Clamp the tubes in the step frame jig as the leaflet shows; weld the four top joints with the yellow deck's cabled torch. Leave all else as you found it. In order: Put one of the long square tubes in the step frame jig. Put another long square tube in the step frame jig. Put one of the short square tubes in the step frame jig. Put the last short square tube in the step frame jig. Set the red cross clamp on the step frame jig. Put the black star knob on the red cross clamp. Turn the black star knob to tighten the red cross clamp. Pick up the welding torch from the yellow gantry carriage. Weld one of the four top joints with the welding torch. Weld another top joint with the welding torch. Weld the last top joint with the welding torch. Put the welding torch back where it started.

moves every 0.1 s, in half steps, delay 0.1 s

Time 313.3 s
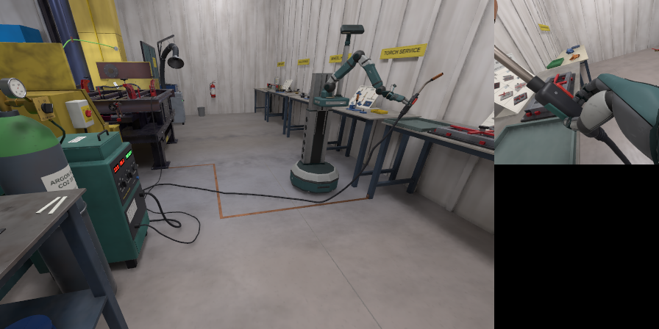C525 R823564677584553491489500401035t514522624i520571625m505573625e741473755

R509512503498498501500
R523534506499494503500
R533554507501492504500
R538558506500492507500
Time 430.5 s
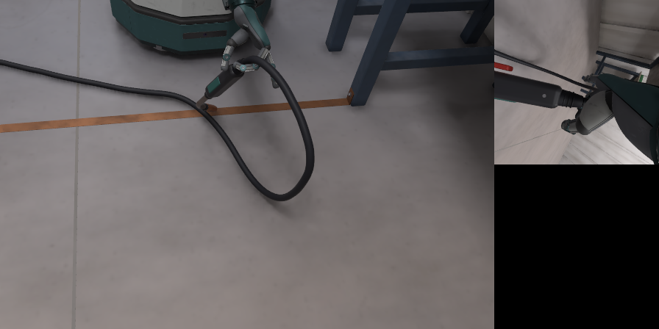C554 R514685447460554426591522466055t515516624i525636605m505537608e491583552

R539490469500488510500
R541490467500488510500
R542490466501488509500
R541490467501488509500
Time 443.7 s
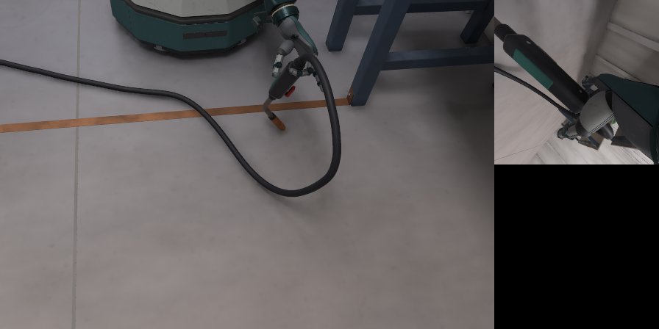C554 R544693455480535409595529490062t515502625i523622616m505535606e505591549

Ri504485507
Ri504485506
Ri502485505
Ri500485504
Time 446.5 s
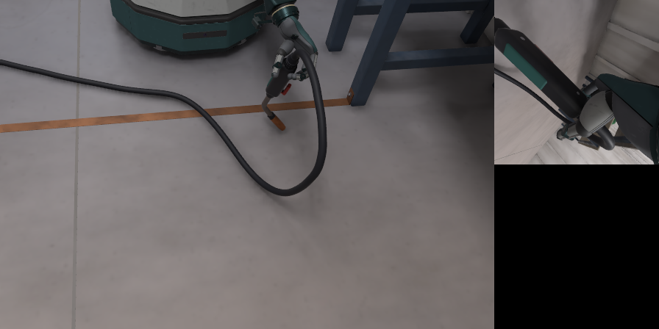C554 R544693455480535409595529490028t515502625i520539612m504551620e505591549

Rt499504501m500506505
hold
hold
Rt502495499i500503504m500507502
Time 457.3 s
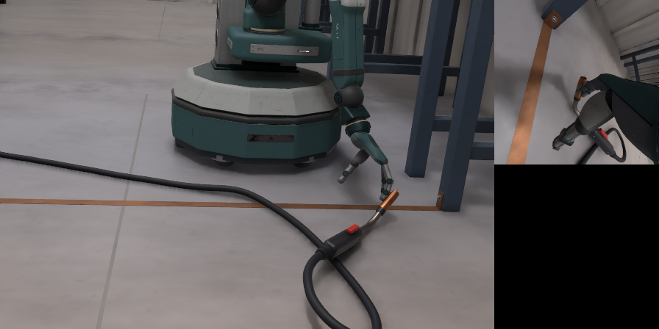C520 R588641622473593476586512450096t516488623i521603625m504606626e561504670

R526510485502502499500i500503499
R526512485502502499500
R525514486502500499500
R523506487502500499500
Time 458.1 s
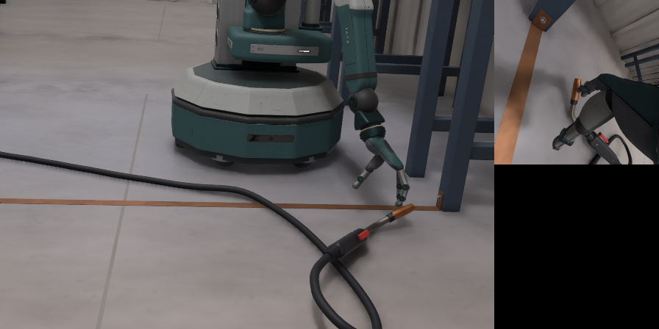C520 R595638617474594479585513449096t516488623i521606624m504606626e562505671

R460442471508512504500
R445444459509514505500
R440446455511516504500
R444452457508514504500
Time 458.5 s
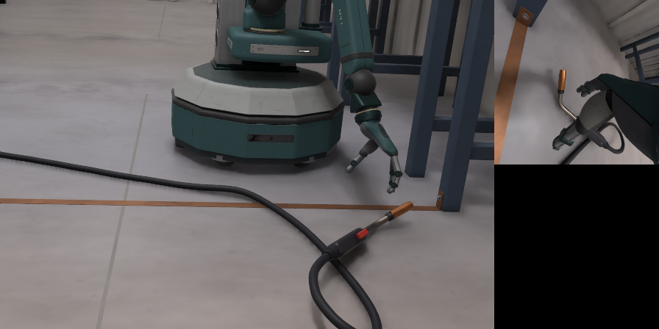C520 R586628610470594487580518443096t516488623i521606624m504606626e555497671

R453462466508512504500
R470476478507508502500
R484488489
R495498496
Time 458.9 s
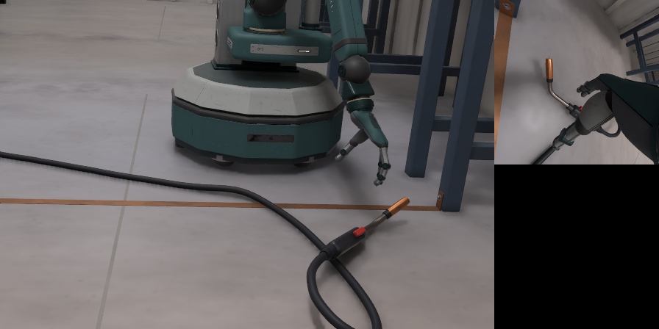C520 R579622605467594493576522439096t516488623i521606624m504606626e550494670

hold
hold
hold
hold
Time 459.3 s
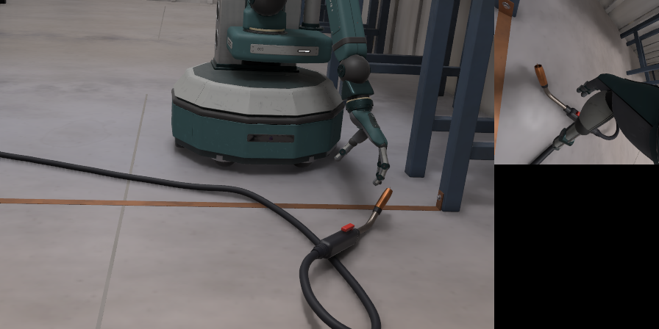C520 R579622605467594493576522439096t516488623i521606624m504606626e550494670

hold
hold
hold
hold
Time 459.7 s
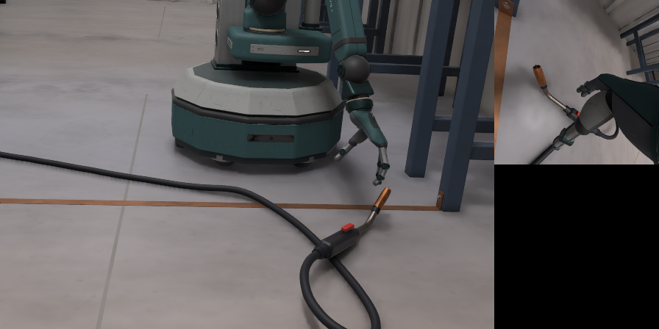C520 R579622605467594493576522439096t516488623i521606624m504606626e550494670

hold
hold
hold
hold
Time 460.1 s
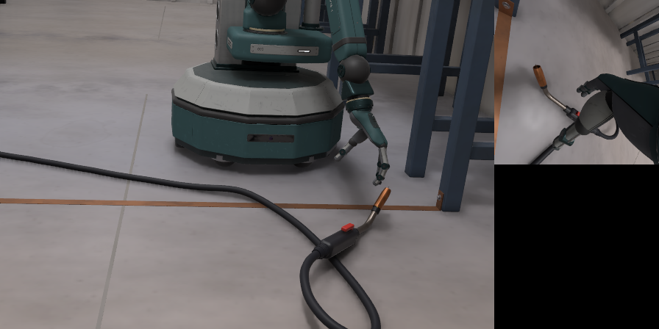C520 R579622605467594493576522439096t516488623i521606624m504606626e550494670

hold
hold
hold
hold
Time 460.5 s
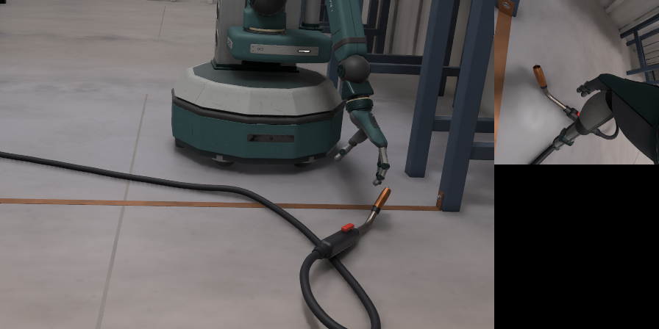C520 R579622605467594493576522439096t516488623i521606624m504606626e550494670

hold
hold
hold
hold
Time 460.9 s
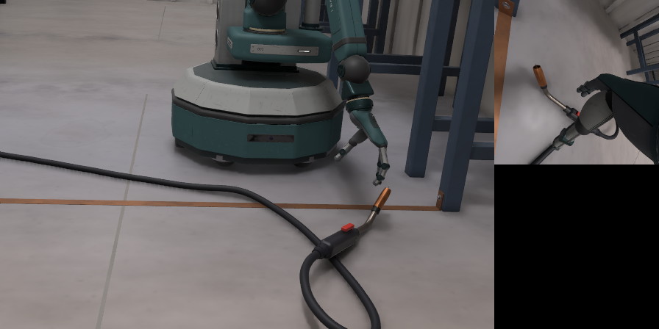C520 R579622605467594493576522439096t516488623i521606624m504606626e550494670

hold
hold
hold
hold
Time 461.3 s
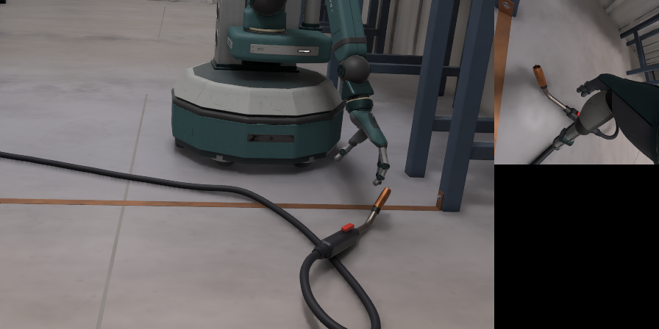C520 R579622605467594493576522439096t516488623i521606624m504606626e550494670

hold
hold
hold
hold
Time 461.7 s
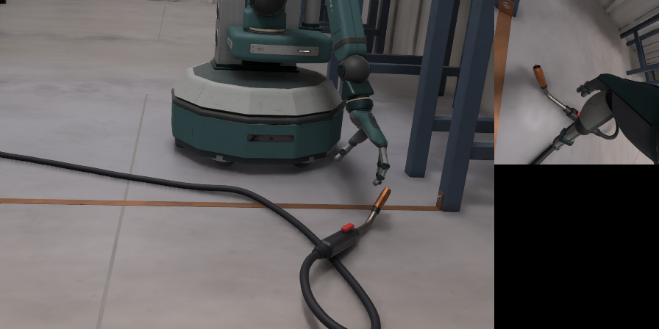C520 R579622605467594493576522439096t516488623i521606624m504606626e550494670

hold
B505500500
B518500500
B534500500
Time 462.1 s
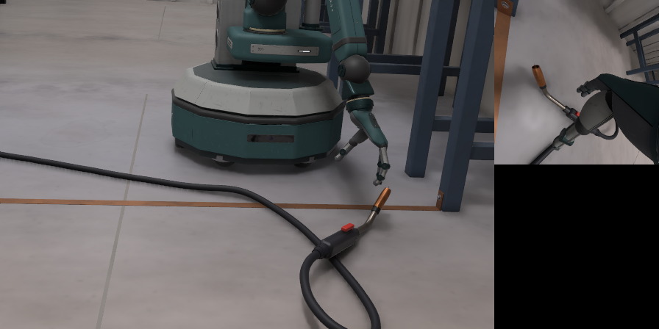C520 R579622602467594493576522439096t516488623i521606624m504606626e551494667

R500502500500500500500 B545500500
B547500500
B540500500
B525500501
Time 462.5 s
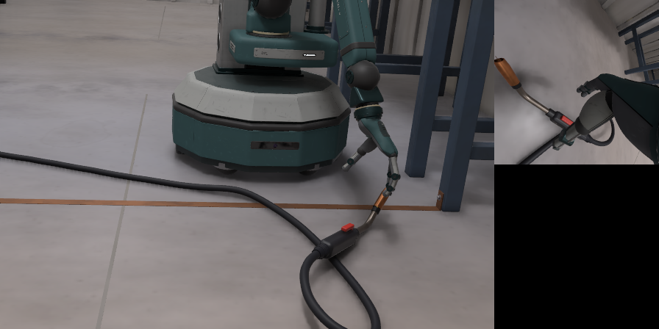C520 R583622583467594493576522439096t516488623i521606624m504606626e554494649

hold
hold
hold
hold
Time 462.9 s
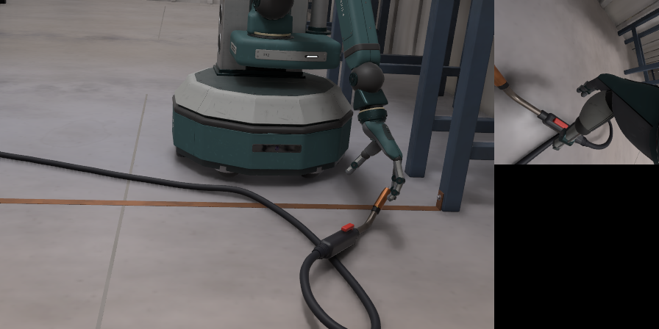C520 R583622582467594493576522439096t516488623i521606624m504606626e554494647

hold
hold
R486500485498500501500t500511502i500492502m500494500
R468500469497500502500t500517501i500485501m500488499
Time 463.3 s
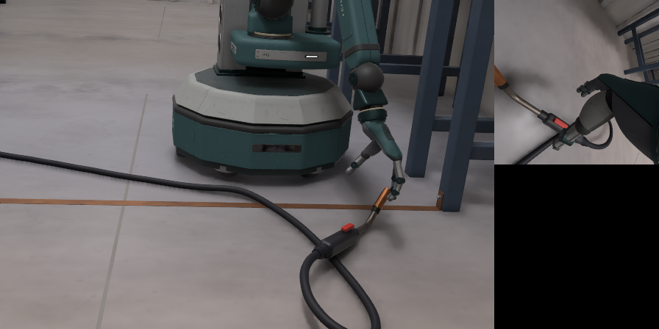C520 R581622580467594492576522439093t516494624i521601626m504603625e554494647

R450502448496500505500i500486501m500489500
R437502435495498506500t499510500i500491499m500488500
R428502427493498508500t499506500i500490500m500488500
R426506424493496511500t500507500i500491500m500488500
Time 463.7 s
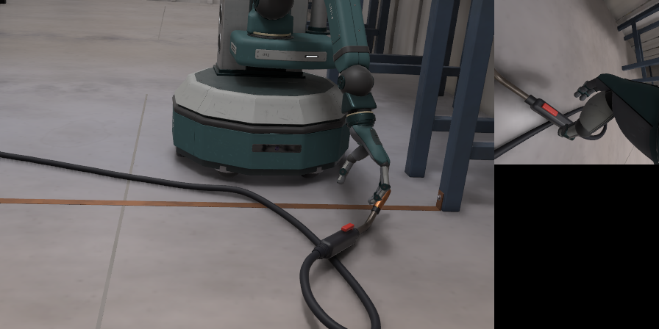C520 R570623569463592489575523439066t515507624i521587625m504588625e548498642

R429518421493494511500t500505500i500495500m500495500
R438534424494490512500t500504500i500497500m500496500
R461558434497484512500t500503500i500498500m500499500
R483576445500482513500t501510499i500493499m500496499
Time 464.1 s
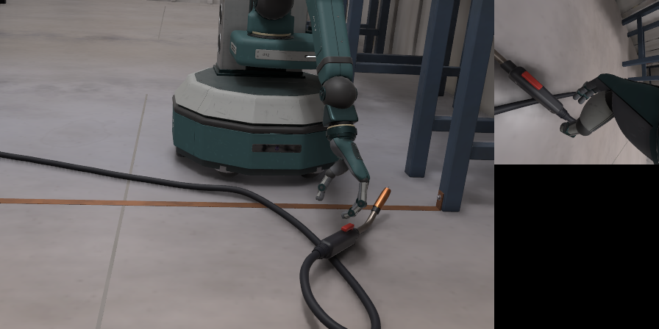C520 R558629553456588484578528443054t515512624i521580626m504582625e542511635

R496572462500484510500t500503500i500498500m500499500
R502554476501488507500t500498500i500502500
R503528488498492504500
hold
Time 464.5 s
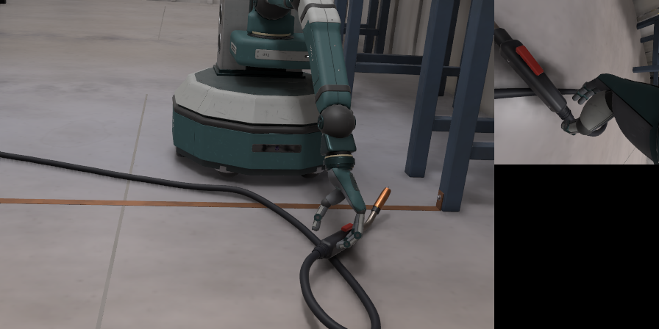C520 R558641547453586480581533451051t515514624i521580625m504580625e542526632

Rt500499500
hold
hold
hold
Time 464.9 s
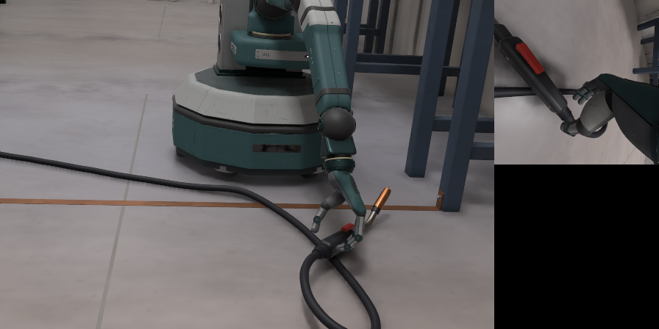C520 R558641547453586479581533451052t515513624i521580625m504581625e542526632

R495514496500502500500
R488526494
R482536493500504500500
R481534492500504500500
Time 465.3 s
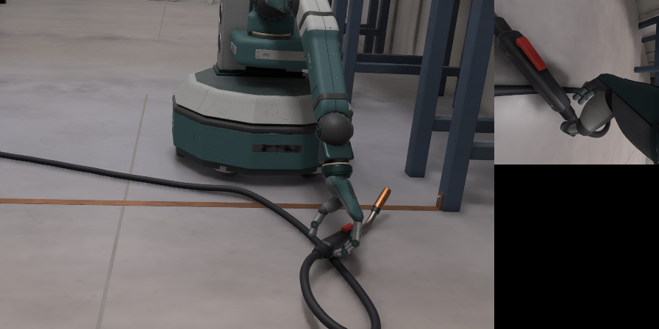C520 R555646546453586481580532449052t515513624i521580625m504581625e541530632

R479536493500504500500
R482530493
R489518496500502500500
hold
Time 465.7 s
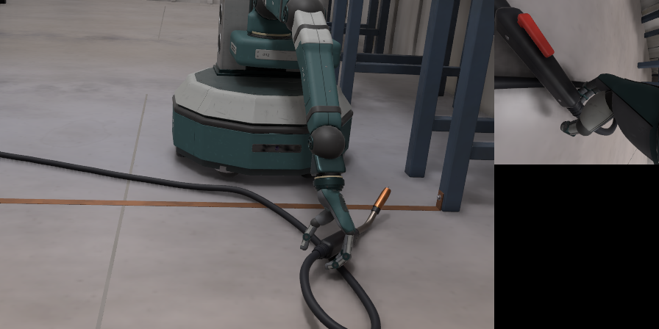C520 R552651544452586482579533448052t515513624i521580625m504581625e540537631

R500500500
hold
hold
R499504498
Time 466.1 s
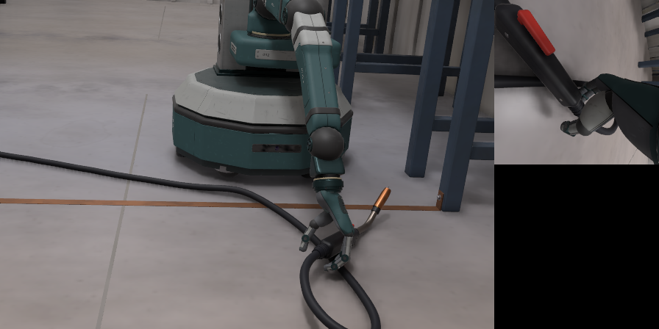C520 R552651545452586482579533448052t515513624i521580625m504581625e540537631

R496508498
R494510499
R493510498
R493510498500502500500
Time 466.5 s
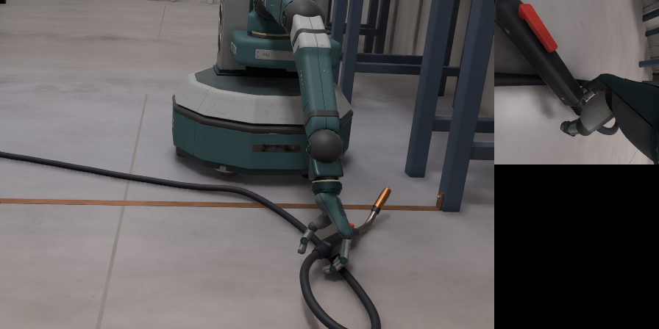C520 R551653544452586482579533448052t515513624i521580625m504581625e539540631

R496508498
hold
hold
R498502501
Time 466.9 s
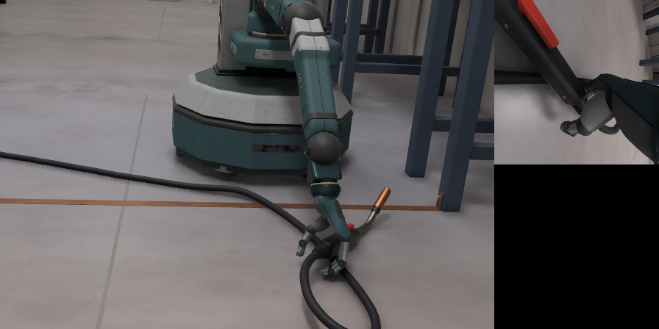C520 R551654544452586482578533447052t515513624i521579625m504581625e539541631

hold
Rt500505500i500495500m500495500
hold
Rt500505500m500495500
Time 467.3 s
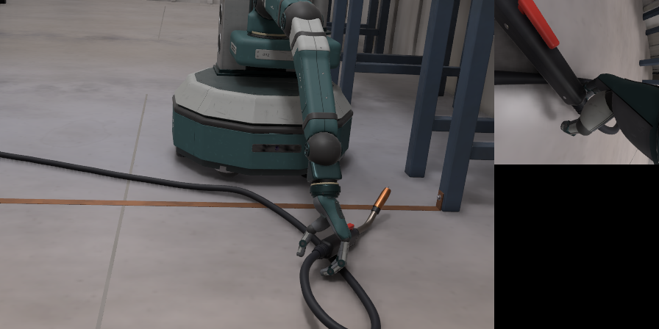C520 R551654544452586482578533447045t515517624i521576625m504577625e539541631

Rt500504500i500495500m500495500
Rt500504500i500495500m500495500
Rt500504500i500495500m500495500
Rt500504500i500495500m500495500
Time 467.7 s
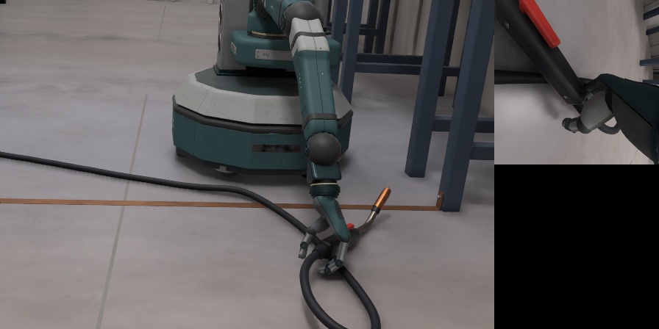C520 R551654544452586482578533447034t515521624i521570625m504571625e539541631

Rt500504500i500495500m500495500
Rt500504500i500495500m500495500
Rt500504500i500495500m500495500
Rt500504500i500495500m500495500
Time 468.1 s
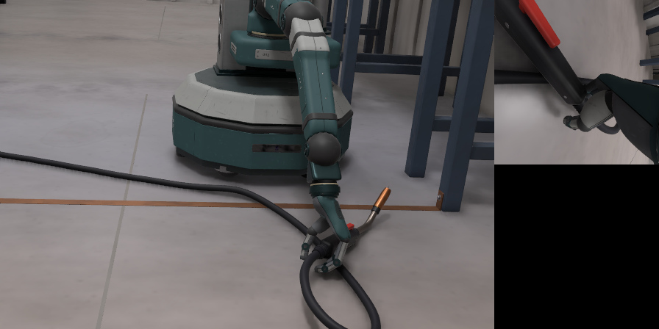C520 R551654544452586482578533447024t516526624i521564625m504564625e539541631

Rt500504500i500495500m500495500
Rt499505500i500495500m500495500
Rt499505500i500495500m500495500
Rt500505500i500495500m500495500
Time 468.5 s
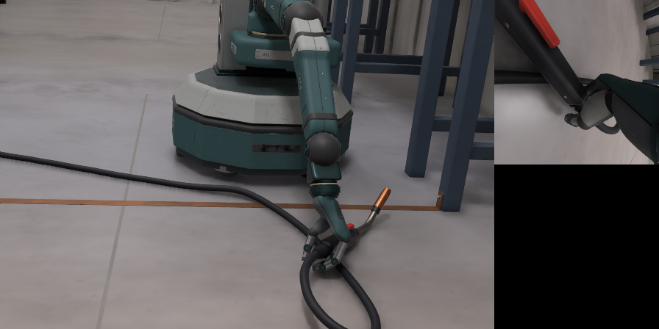C520 R551654544452586482578533447012t515531624i521558626m504558625e539541631

Rt500505500i500495500m500495500
Rt500505500i500500499m500495500
Rt500505500i500501500m500495500
Rt500505500m500497500
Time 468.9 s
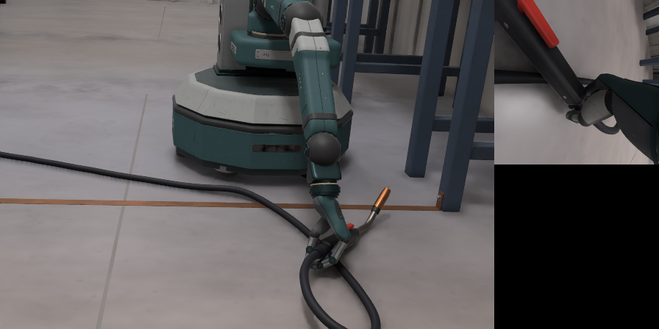C520 R550654544452586482578533447001t515538625i521556626m504551626e539541631

Rt500505500i500501500
Rt500502499i500498499
Rt501505498i500495498m500498499
Rt501508497i500492498m500497498
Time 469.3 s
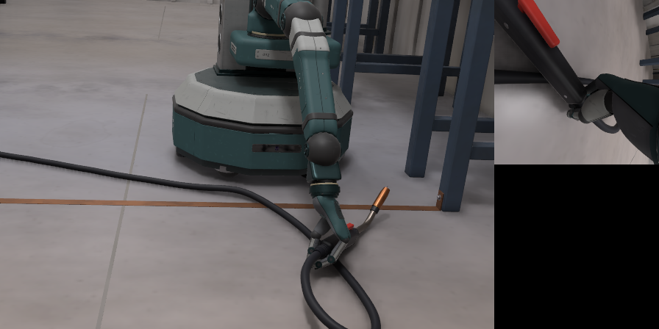C520 R551654544452586482578533447000t515540624i521555625m504550625e539541631

Rt501510497i500493498m500497498
Rt501510496i500494498m500497498
Rt501512495i499493497
Rt501513495i499492497m500497499
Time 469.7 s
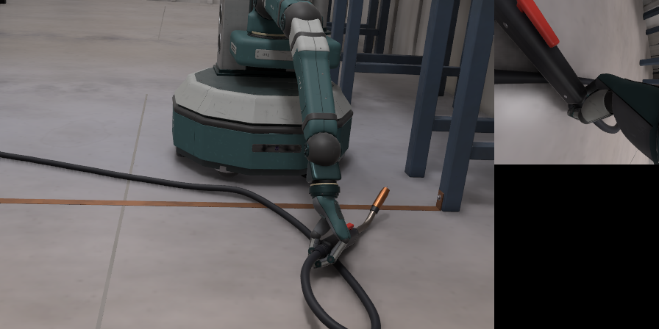C520 R550654544452586482578533447000t516543623i521553624m504548624e539541631

Rt501512496
Rt501511496
hold
hold
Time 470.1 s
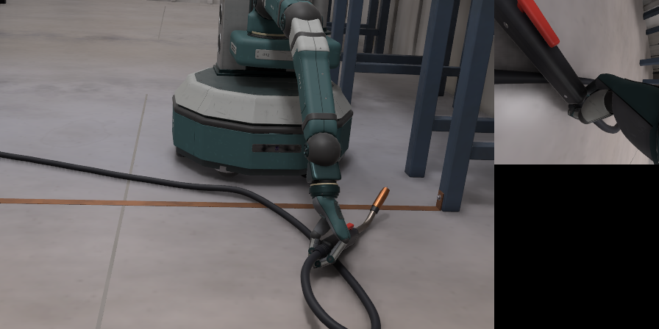C520 R550654544452586482578533447000t515543623i521553624m504548624e539541631

R500484500
R500470500497500500500
R502462499488500497500
R503466500479502496500
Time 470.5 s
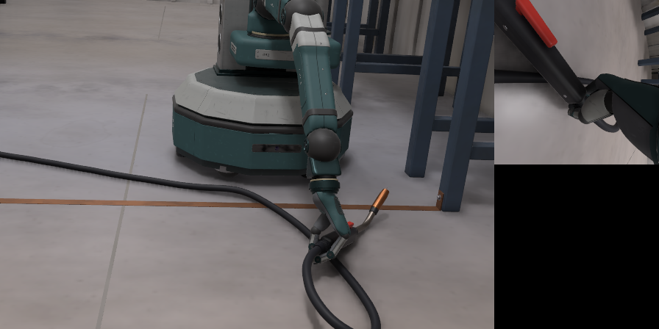C520 R550650544453586479578530446000t516543623i521553625m504548624e539535631

R505470504472502494500
R505474504467502490500m501496498
R505476504464504490500
R505480504464504490500
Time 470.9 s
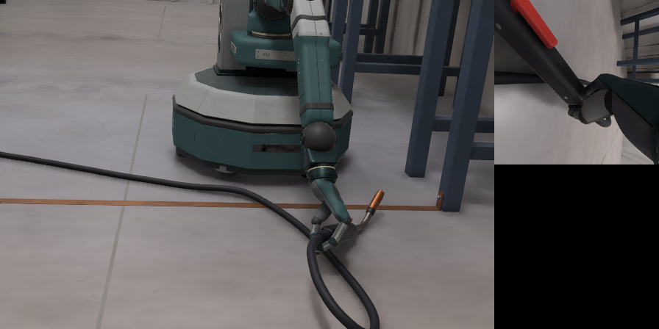C520 R551645544457582461579513439000t515543623i521553624m505548624e539526632

R505480504464502490500
R502482503467502490500
R502486503474502492500
R501490502481502495500m500495497
